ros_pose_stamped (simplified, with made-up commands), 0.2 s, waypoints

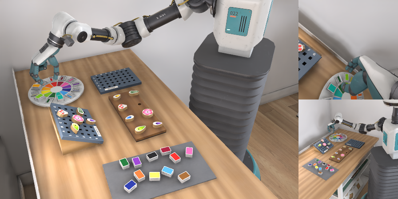R 516 -618 125, 0 0 -100, 82 -58 0, 40, tips 15 19 124, 24 74 125, 6 75 125, -10 40 66, -21 39 59. Base. Camera 1201 128 703, -74 -34 -58, -42 91 1
pose: {position: {x: 0.5158, y: -0.6183, z: 0.1253}, orientation: {x: 0.888, y: 0.461, z: -0.002, w: 0.000}}
gripper: {position: 0.0405}
thumb: {thumb_x: 0.0150, thumb_y: 0.0190, thumb_z: 0.1243}
index: {index_x: 0.0239, index_y: 0.0743, index_z: 0.1250}
middle: {middle_x: 0.0063, middle_y: 0.0747, middle_z: 0.1255}
ring: {ring_x: -0.0095, ring_y: 0.0402, ring_z: 0.0659}
little: {little_x: -0.0212, little_y: 0.0387, little_z: 0.0592}
base: {forward: 0.0000, left: 0.0000, turn_left: 0.000}

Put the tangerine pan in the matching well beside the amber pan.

pose: {position: {x: 0.5373, y: -0.5658, z: 0.1282}, orientation: {x: 0.849, y: 0.529, z: -0.002, w: 0.000}}
gripper: {position: 0.0408}
thumb: {thumb_x: 0.0152, thumb_y: 0.0194, thumb_z: 0.1243}
middle: {middle_x: 0.0063, middle_y: 0.0740, middle_z: 0.1255}
little: {little_x: -0.0210, little_y: 0.0388, little_z: 0.0593}
